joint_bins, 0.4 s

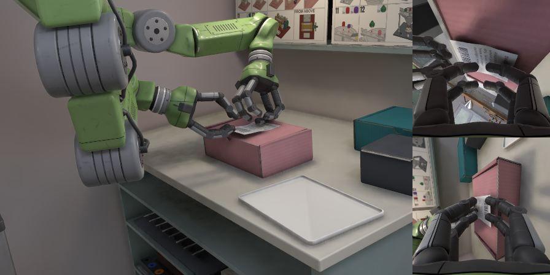R joints -63 -4 16 93 80 112 28, 455 42 996, 84 -33 -43, -46 0 -89, 14, tips 18 -15 146, 18 15 147, -18 15 147, -18 -15 147. L joints -5 40 24 26 146 153 -51, 538 43 976, -47 -43 -77, 87 -9 -48, 10, tips 18 14 132, 18 -12 131, -18 -12 130, -18 12 131. Torso joints 799. Base. Camera -109 -805 1273, 49 82 -29, 84 -53 -12

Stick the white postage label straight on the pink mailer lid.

160 76 148 191 162 116 81 101 128 111 128 128 144 128 128 144 128 128 112 128 120 82 168 171 107 128 158 76 128 137 128 128 121 128 128 121 128 128 135 128 128 128 128 128
